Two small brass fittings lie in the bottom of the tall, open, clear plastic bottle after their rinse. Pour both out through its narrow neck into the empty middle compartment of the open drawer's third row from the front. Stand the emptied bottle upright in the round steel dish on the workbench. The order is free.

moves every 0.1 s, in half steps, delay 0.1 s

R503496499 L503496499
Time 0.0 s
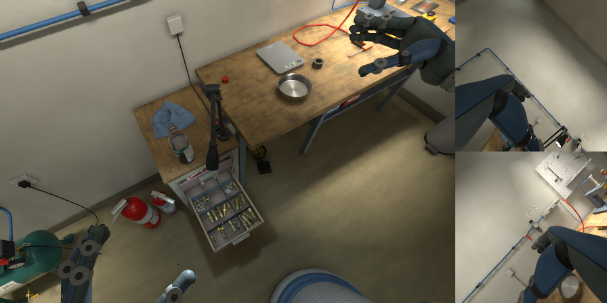C559 R590596389402514517516489598154t526483696i537667699m507668700r478668694e699508309 L453605257541498591587531461154t526517696i537333699m507332700r478331694e438524153

R503500499 L503500499
R503508499e493516506 L503508499e498514504
R503522497e493530506 L502520496e498528504
R503534499e493544506 L502534496e500540504
R503546499e492554508 L502546496e498552505
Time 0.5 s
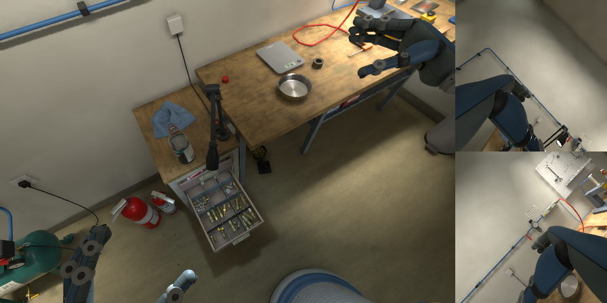C559 R590598389402514517516489598154t526483696i537667699m507668700r478668694e699510309 L453607257541498591587531461154t526517696i537333699m507332700r478331694e438526153

R501556498e491564511 L503556499e493564506
R502558496e492564512 L503558499e494566504
R501554498e493562510 L503554499e494562504
R503546499e493554506 L502546496e498552504
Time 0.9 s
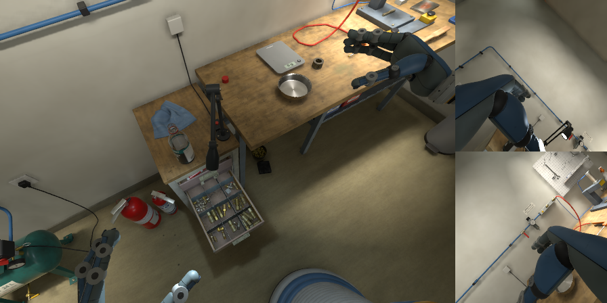C559 R589608389402514517516489598154t526483696i537667699m507668700r478668694e699520310 L453617257541498591587531461154t526517696i537333699m507332700r478331694e438536153

R503546497e493554506 L502544496e500550504
R503546497e493554506 L501544498e500550504
R503546497e493554506 L503544499e500550504
R503546499e491554505 L503546499e498552504
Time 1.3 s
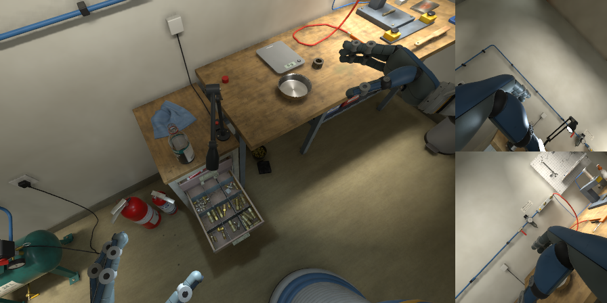C559 R589617389402514517516489598154t526483696i537667699m507668700r478668694e699529310 L453626257541498591587531461154t526517696i537333699m507332700r478331694e437546153

R503546499e491554505 L503546499e498552504
R503548499e492556508 L503548499e498554505
R503544499e493552506 L501544498e500550504
R503546499e493554506 L501546498e500552504
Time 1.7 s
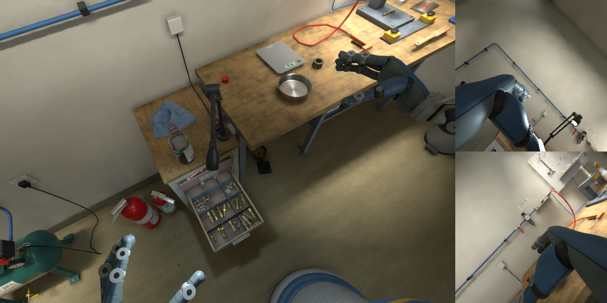C559 R590626389402514517516489598154t526483696i537667699m507668700r478668694e699538310 L453635257541498591587531461154t526517696i537333699m507332700r478331694e437555153

R503546499e493554506 L501546498e500552504
R501548498e493554506 L503546499e498552504
R501544498e493552506 L503542499e500548504
R501544498e493552506 L503544497e500550504
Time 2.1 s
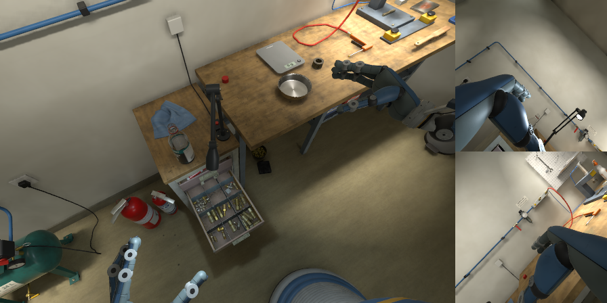C559 R590635389402514517516489598154t526483696i537667699m507668700r478668694e699547310 L453644257541498591587531461154t526517696i537333699m507332700r478331694e437564153

R503542497e494550504 L502540496e500546504
R503534497e496544500 L501534498e503540503
R503522499e495532498 L501520498e505526502
L503508499
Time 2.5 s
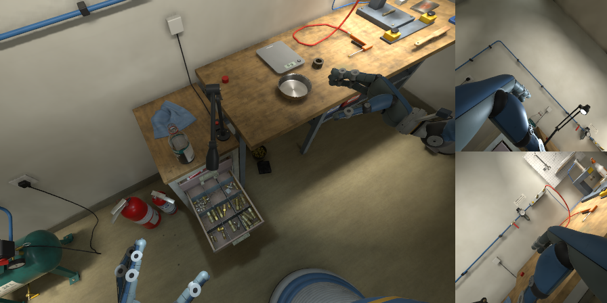C559 R590643389402514517516489598154t526483696i537667699m507668700r478668694e699555310 L453652257541498591587531461154t526517696i537333699m507332700r478331694e438571153

hold
hold
hold
hold
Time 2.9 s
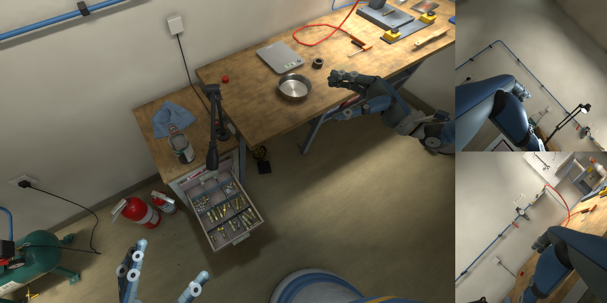C559 R589644389402514517516489598154t526483696i537667699m507668700r478668694e699557309 L453653257541498591587531461154t526517696i537333699m507332700r478331694e438573153

hold
R524492491 L506508516500492500500t500495502i500505501m500506500r500506500
R547488484 L513518534503486499500t500489502i500512501m500512500r500512500
R568486480 L519526555503478497500t500490501i500513501m500512500r500512500
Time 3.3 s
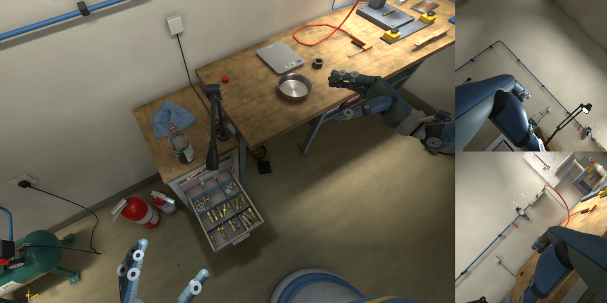C559 R591644388402514517516489598154t526483696i537667699m507668700r478668694e699557309 L453654259539498592588531463152t527514697i537337700m507336700r478336694e438573153

R575486479 L521528562502474496500t500488500i500511500m500512500r500512500
R571486479 L521530571500470496500t500490500i500511500m500512500r500512500e477584566
R561488481 L520530579499468493500t500489500i500511500m500512500r500512500e490572607
R546490485 L522530589499468493500t500497500i500501500m500501500r500506500e501566632
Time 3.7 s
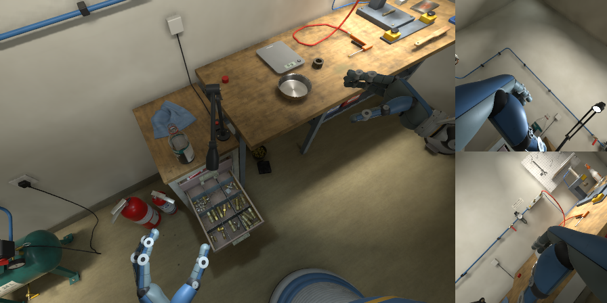C559 R604641385403514518516489598154t526483696i537667698m507668700r478668694e710555302 L456659271523495597593530479119t527499698i537354700m507353699r478353694e433588158

R528494491 L520528598495468491500t500488500i500505500m500502500r500504500e513560637
L517524608494466489500t500496500i500502500m500503500
L513518613490466487500t500501500i500499500m500501500
L512514615489466484500t500492500i500505500m500504500
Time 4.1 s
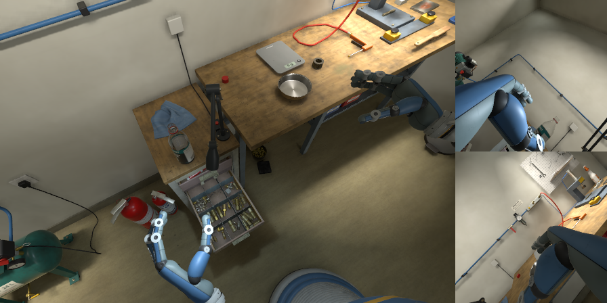C559 R608641384403514517516489598154t526483696i537667698m507668700r478668694e714553299 L457665289501496600597523500106t527490698i537359700m507357700r478358694e434600182

L509508613488466484500t500501500i500499500m499500500
L506502614487468481500t500494500i500503500m500503500
L500498614485468480500t500504500i500499500m500501500e553496598
L496494612486470478500e554490590
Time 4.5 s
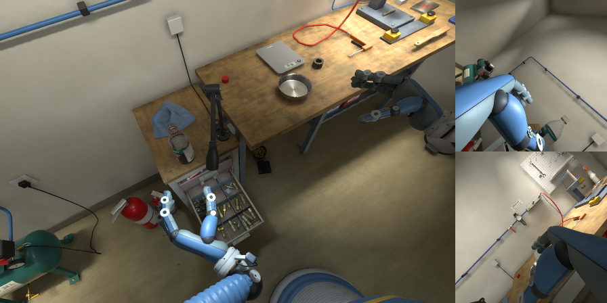C559 R609641384403514517516489598154t526483696i537667698m507668700r478668694e715554299 L457667310479504598597513520102t527487698i537360700m507359700r478358694e441606202

L495492605485474480500m500499500
L493490595485478480500
L491490575488482484500
L491488555490488487500
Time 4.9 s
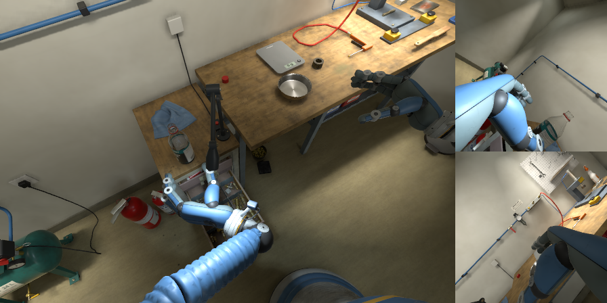C559 R609641384402514517516489598154t526483696i537667698m507668700r478668694e715554299 L455668329464516592593503536105t527491698i537360700m507359700r478358694e450605217

L493492530494494493500
hold
hold
hold
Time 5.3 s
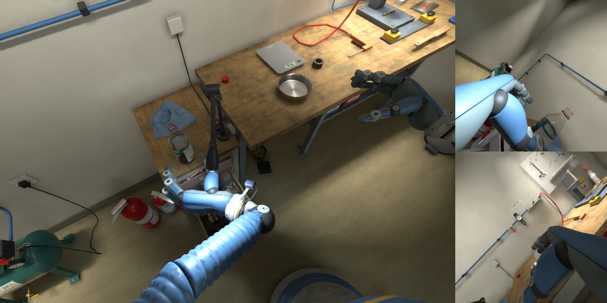C559 R609641384402514517516489598154t526483696i537667698m507668700r478668694e715554298 L454667335460521589592500540106t527491698i537360700m507359700r478358694e453604221

hold
hold
L499494497
R500492496 L497492497
hold
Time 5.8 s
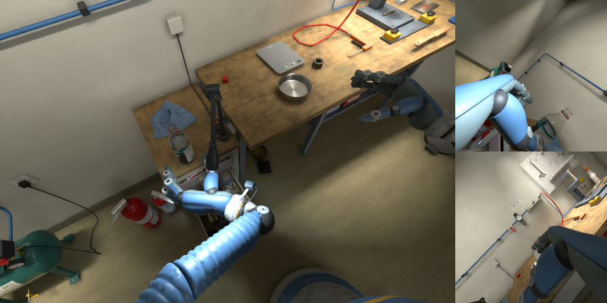C559 R609641384402514517516489598154t526483696i537667698m507668700r478668694e715554299 L454667335461521590592501540106t527491698i537360700m507359700r478358694e453604221

hold
hold
hold
L488504521t500497500i500504500m500505500r500505500
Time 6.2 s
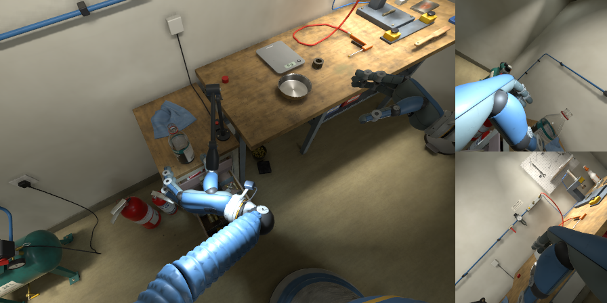C559 R609640383402514517516489598154t526483696i537667698m507668700r478668694e715553298 L454667334461521590592501540106t527491698i537360700m507359700r478358694e453603221

L477512547
L467520575t500497500m500505500r500505500
L462524586t500497500i500504500m500505500r500505500
L463522584498500499500m500505500r500505500
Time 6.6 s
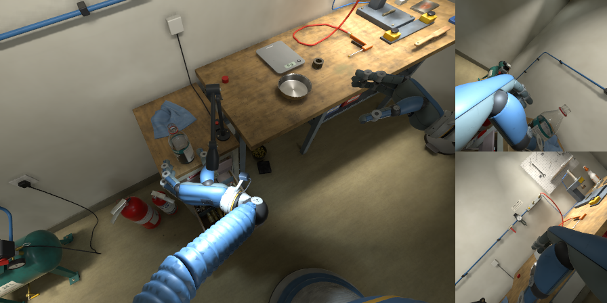C559 R609640384402514517516489598154t526483696i537667698m507668700r478668694e715553298 L450669344461520590592501540098t527488698i537364700m507364700r478364694e455605224

L467518575t500497500i500504500m500505500r500505500
L474512558t500497500i500504500m500505500r500505500
L481508542t500497500i500504500m500505500r500505500
L488502521t500497500i500504500m500505500r500505500
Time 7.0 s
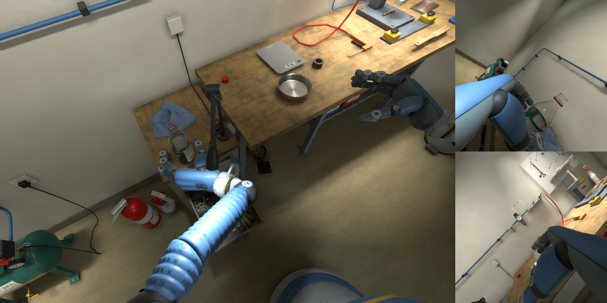C559 R609640384402514517516489598154t526483696i537667698m507668700r478668694e715553298 L443673358460521589592501540088t527484698i537369700m507371700r478371694e460609230

Lt500496500i500505500m500505500r500505500
L501498498t500496500i500505500m500505500r500505500
L502498496501500498500t500496500i500505500m500505500r500505500
Lt500496500i500506500m500505500r500505500e501516503
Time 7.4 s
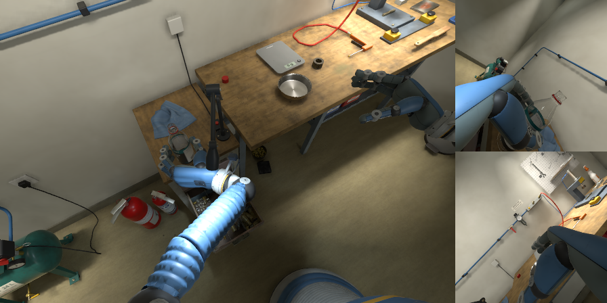C559 R609640383402514517516489598154t526483696i537667698m507668700r478668694e715553298 L443674360461521590592501540078t527480698i537375700m507378700r478377694e461610231

L499498497t500495500i500506500m500505500r500505500
Lt499500500i500506500m500505500r500505500
Lt499499500i500501500m500501500r500505500
Lt500495499i500502499
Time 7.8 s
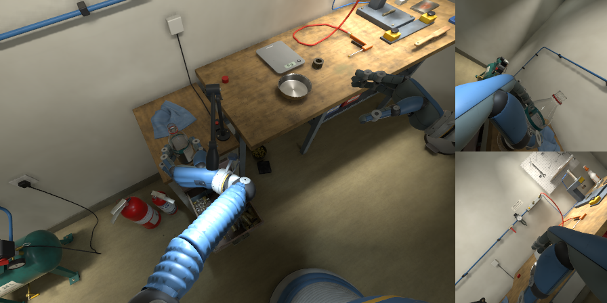C559 R609640383402514517516489598154t526483696i537667698m507668700r478668694e715553298 L443674360461521590592500540071t527479698i537382700m507382700r478384694e461611231

Lt500490499i500502499m500500499r500501500
Lt500489499i500504499m500502499r500501500
Lt500491499
Lt500490499i500506499m500504499
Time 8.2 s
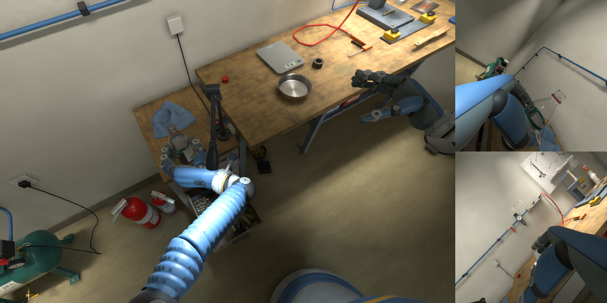C559 R609640384402514517516489598154t526483696i537667698m507668700r478668694e715553298 L443674360461521590592500540068t527476698i537381699m507382699r478384694e461611231

Lr500502499
hold
L502492496m500503500
L508476492499500497500
L519456487499498493500
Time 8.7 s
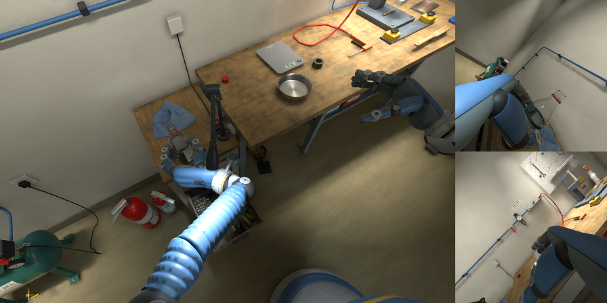C559 R609640384402514517516489598154t526483696i537667698m507668700r478668694e715553298 L443674360461521590592500540066t527475698i537382699m507383699r478385693e461611231

L542444475497496481500
L567450462498494471500
L584466454497492462500
L588486454496492459500
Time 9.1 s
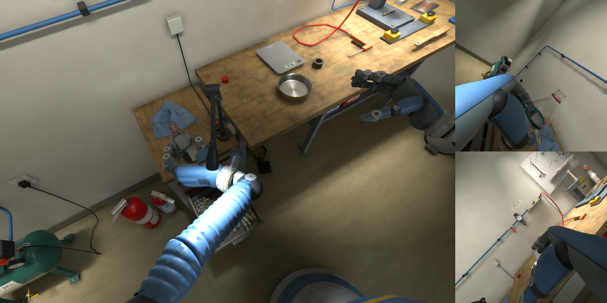C559 R609640383402514517516489598154t526483696i537667698m507668700r478668694e715553298 L449666356461526589590492542066t527474698i537383699m507383700r478385693e459605228

L586506459497492457500
L582524464497492457500
L577544469497494457500
L570558474497494457500e498544505
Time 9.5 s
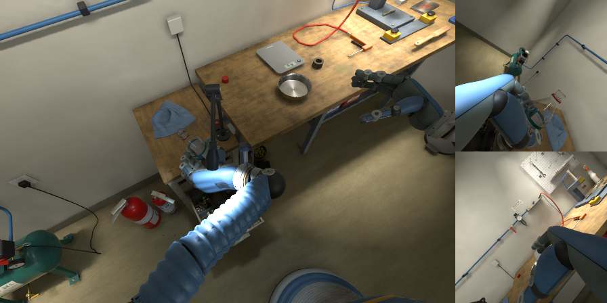C559 R609640383402514517516489598154t526483696i537667698m507668700r478668694e715553298 L465667348465537586583469547066t527474698i537383699m507383700r478385693e459603227

L565574481499496458500
L559586485499496458500
L554598487497498457500
L551602488497498457500
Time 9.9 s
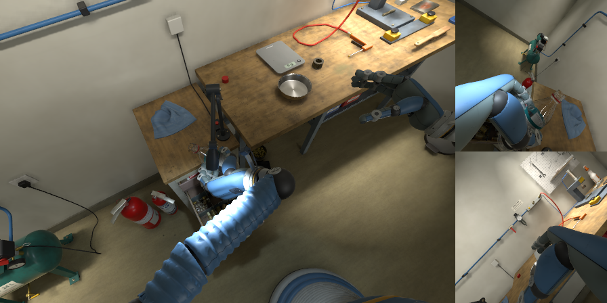C559 R609640383402514517516489598154t526483696i537667698m507668700r478668694e715553298 L478680345472547584570450551066t527474698i537383699m507383700r478385693e458610228

L549606489498498455500e491576491
L551608488498498455500
L552608486498498455500
L553606484500498456500
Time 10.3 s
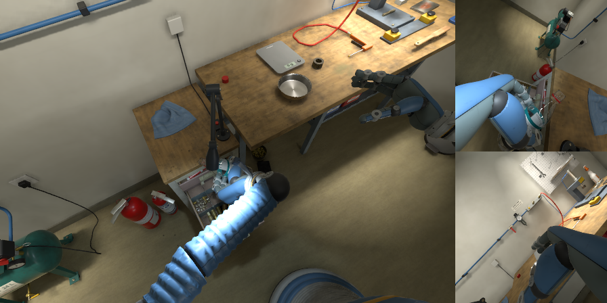C559 R609640383402514517516489598154t526483696i537667698m507668700r478668694e715553298 L488699343483554583553434554066t527474698i537383699m507383700r478385693e456622226

L551604483500498456500
L549602483500498456500e490580474
L548598482499498458500
L541592481500498461500
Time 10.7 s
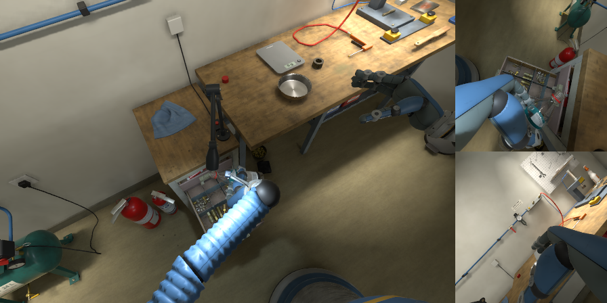C559 R609640383402514517516489598154t526483696i537667698m507668700r478668694e715553298 L498718341496557582532423555066t527474698i537383699m507383700r478385693e454634222

L533574484501500468500
L525556487500500476500
L515532491499502487500
hold
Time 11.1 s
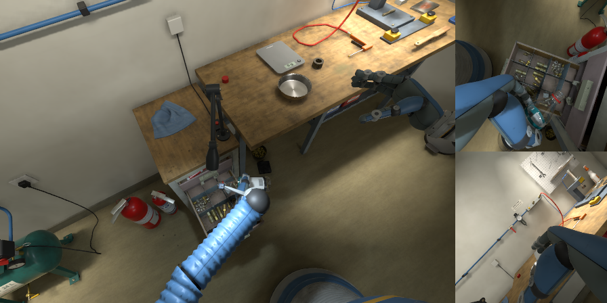C559 R609640383402514517516489598154t526483696i537667698m507668700r478668694e715553298 L505733339506556582515418555066t527474698i537383699m507383700r478385693e452645217

hold
hold
L499504497500502491500
L501512498501504483500
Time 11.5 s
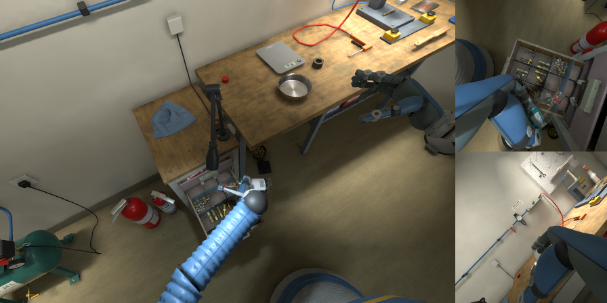C559 R609640383402514517516489598154t526483696i537667698m507668700r478668694e715553298 L506735338508556582513418555066t527474698i537383699m507383700r478385693e452646216

L498520499501504472500
L499524497501502463500
L495524498501500459500e486542457
L493520497503500458500e489548456
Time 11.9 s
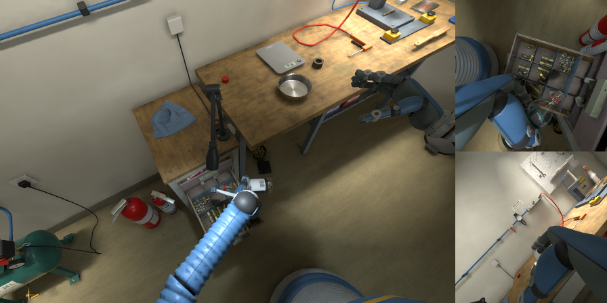C559 R609640383402514517516489598154t526483696i537667698m507668700r478668694e715553298 L507738339518555582502417555066t527474698i537383699m507383700r478385693e450649212

L488514497503500460500e493548457
L486508496503500460500e495544463
L481502498503500460500
L477498497503500458500
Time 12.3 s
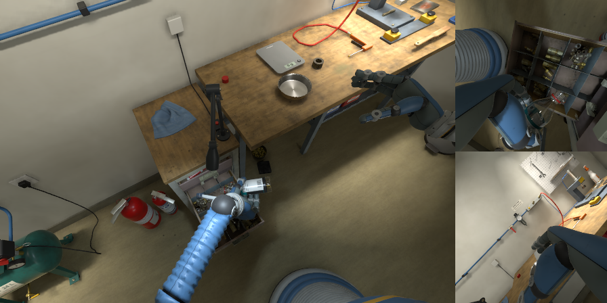C559 R609640383402514517516489598154t526483696i537667698m507668700r478668694e715553298 L506741338531548582480419555066t527474698i537383699m507383700r478385693e448657204

L470496498505500459500
L465494495504500460500t499493500m500503499
L462492496504500460500
L462488496503500460500
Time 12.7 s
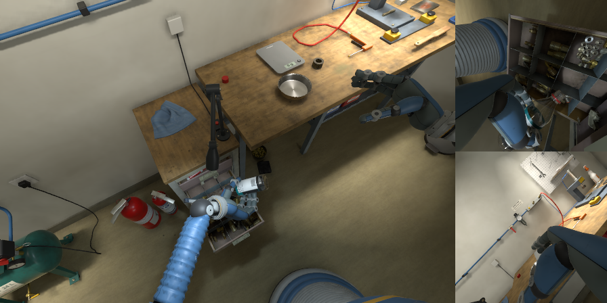C559 R609640383402514517516489598154t526483696i537667698m507668700r478668694e715553298 L502741338542537583459426554066t527474698i537383699m507383700r478385693e447664198

L461486498503500460500
L464486497503500464500
L469488497502498470500
L477490498503498477500
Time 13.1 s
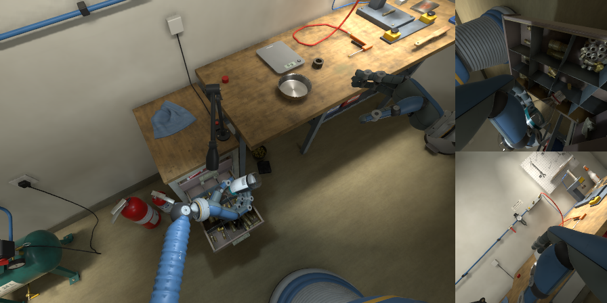C559 R609640384402514517516489598154t526483696i537667698m507668700r478668694e715553298 L496738338551525582442439554066t527475698i537383699m507383699r478385693e450671197

L487492499504498486500
L495496498502498495500
L499496497
hold
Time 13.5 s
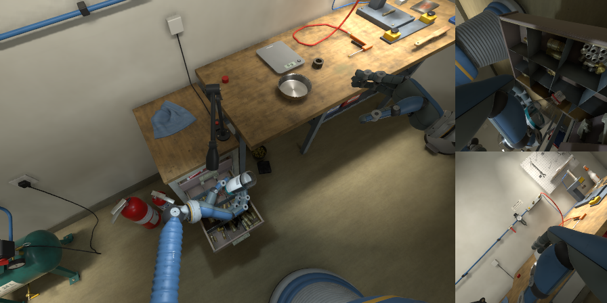C559 R609640383402514517516489598154t526483696i537667698m507668700r478668694e715553298 L492736338553518583435445553066t527475698i537383699m507383699r478385693e453673198

hold
L508498497500500509500
L516498498501500518500
L528490497505502528500
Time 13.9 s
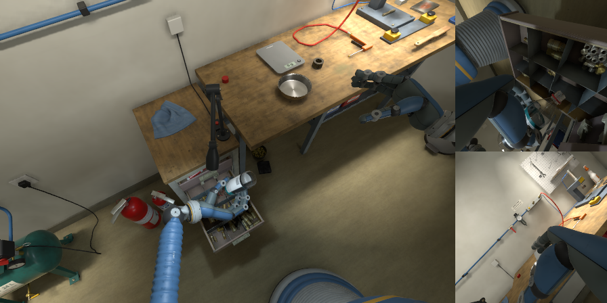C559 R609640383402514517516489598154t526483696i537667698m507668700r478668694e715553298 L493737338552519583436444553066t527475698i537383699m507383699r478385693e452673197

L535478496507504534500
L541462492512506538500
L542446488516508538500
L541430487521512536500
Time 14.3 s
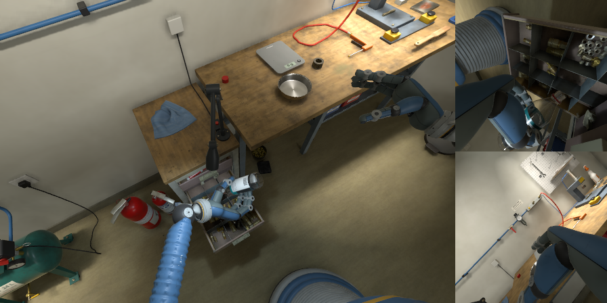C559 R609640383402514517516489598154t526483696i537667698m507668700r478668694e715553298 L498735338549525584449430551066t527475698i537383699m507383699r478385693e447668193

L541418487525516533500e478460490
L540410489526518531500e483462495
L539406491526518529500e485464495
L540402494527518527500e487462501
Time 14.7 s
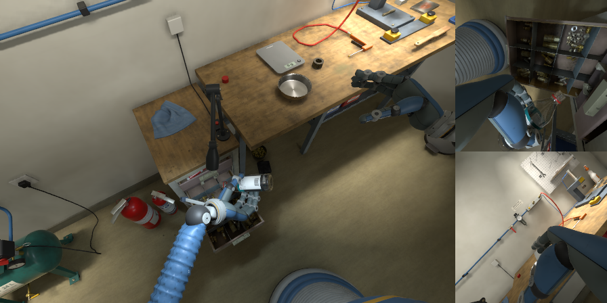C559 R609640383402514517516489598154t526483696i537667698m507668700r478668694e715553298 L506721336549524584471414542066t527475698i537383699m507383699r478385693e442659189

L541402496527518527500e489460506
L546402501527516527500e492464512
L549406504528516530500e496466518
L551408509528514530500e501468527
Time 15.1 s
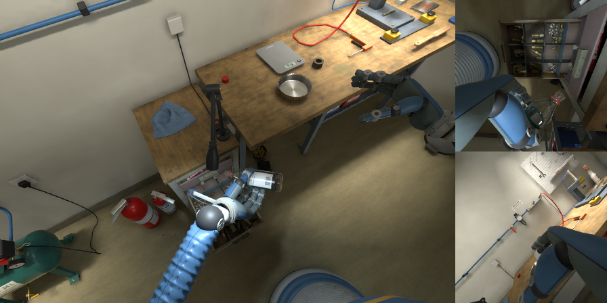C559 R609640383402514517516489598154t526483696i537667698m507668700r478668694e715553298 L513704336553519582492404528066t527475698i537383699m507383699r478385693e439651189

L550410516527512532500e506470536
L551412523526512531500
L553418528526510531500
L555418538527510532500
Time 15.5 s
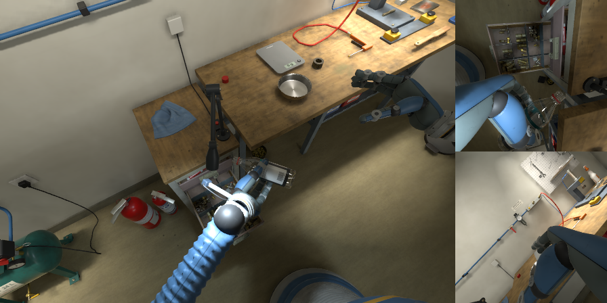C559 R609640383402514517516489598154t526483696i537667698m507668700r478668694e715553298 L523688339556517581514402511066t527475698i537383699m507383699r478385693e439644194

L557422545527510534500
L555422558527510534500e536476577
L554426566527508534500e544478583
L554426576527508534500e552478589
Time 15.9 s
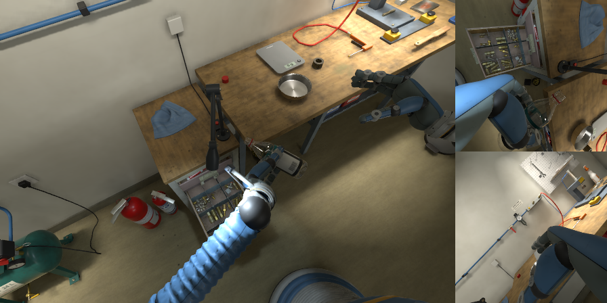C559 R609640384402514517516489598154t526483696i537667698m507668700r478668694e715553298 L533674347558516580535407493066t527475698i537383699m507383699r478385693e443638205

L554428585527506534500t500492499i500504500e558472591
L553430592527508534500e566474593
L551434597527506534500
L546436599525506533500
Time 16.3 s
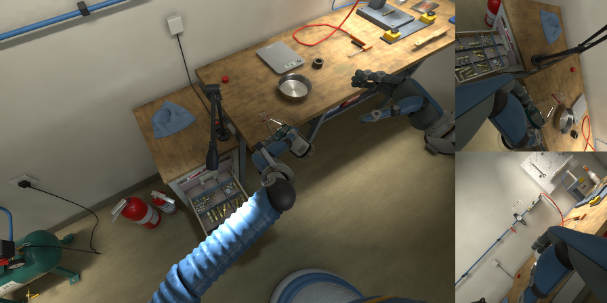C559 R609640384402514517516489598154t526483696i537667698m507668700r478668694e715553298 L543662362559516579554419476066t527474698i537383700m507383699r478385693e452633221

L544438603525506533500
L541440606525506533500
L540442607523504532500e588476578
L537442608523504532500
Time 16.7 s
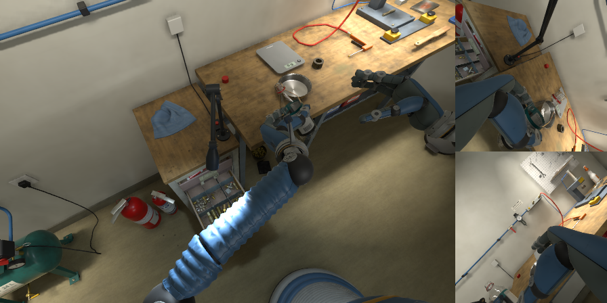C559 R609640384402514517516489598154t526483696i537667698m507668700r478668694e715553298 L551651381560517578568437462066t527474698i537383700m507383699r478385693e464626235

L535444608525504533500
L530448610526504536500
L528452613526504536500
L526464614523502537500
